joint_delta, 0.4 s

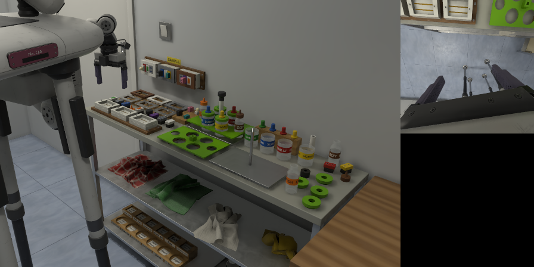R joints -79 110 58 128 55 101 122, 542 42 262, 0 0 -100, 0 -100 0, 110. Torso joints 599. Base. Camera -593 -891 709, 82 39 -42, 44 -90 2

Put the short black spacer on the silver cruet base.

R501501500500500500499500 B519454500
